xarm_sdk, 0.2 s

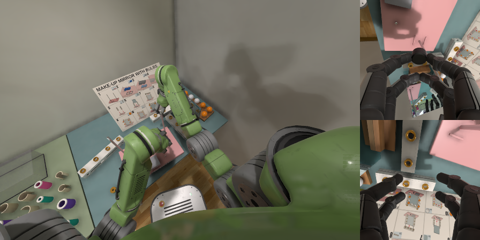R 558 -60 934, 15 9 -98, -59 81 -2, 55, tips 18 -36 147, 18 36 146, -18 36 146, -18 -35 146. L 362 -6 963, 44 -19 -88, 81 49 31, 20, tips 18 16 147, 18 -20 147, -18 -6 143, -18 6 143. Base. Camera 101 -19 1474, 55 -16 -82, -27 -96 0
right.set_servo_cartesian([557.5, -59.8, 934.4, -179.0, 10.3, -143.6])
right.set_gripper_position(374)
right.move_thumb(18.1, -35.7, 146.6)
right.move_index(18.4, 35.7, 146.4)
right.move_middle(-18.4, 35.8, 146.5)
right.move_ring(-18.4, -35.5, 146.4)
left.set_servo_cartesian([362.3, -6.4, 963.1, 160.5, 21.7, 113.6])
left.set_gripper_position(135)
left.move_thumb(18.4, 16.2, 146.8)
left.move_index(18.4, -19.9, 146.6)
left.move_middle(-18.4, -6.4, 143.0)
left.move_ring(-18.4, 5.7, 142.8)
base.move(0.0, 0.0, 0.0)

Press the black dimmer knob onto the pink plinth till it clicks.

right.set_servo_cartesian([557.8, -60.1, 934.2, -179.0, 10.2, -143.7])
right.set_gripper_position(377)
right.move_thumb(18.1, -35.9, 146.6)
right.move_index(18.4, 36.6, 146.7)
right.move_middle(-18.4, 36.6, 146.4)
right.move_ring(-18.4, -35.9, 146.2)
left.set_servo_cartesian([346.2, -21.7, 906.8, 170.5, 17.5, 105.4])
left.set_gripper_position(36)
left.move_thumb(18.4, 3.3, 141.8)
left.move_index(18.4, -0.8, 139.7)
left.move_middle(-18.4, -0.4, 140.6)
left.move_ring(-18.4, -0.9, 139.6)
base.move(0.1, 0.0, 0.0)
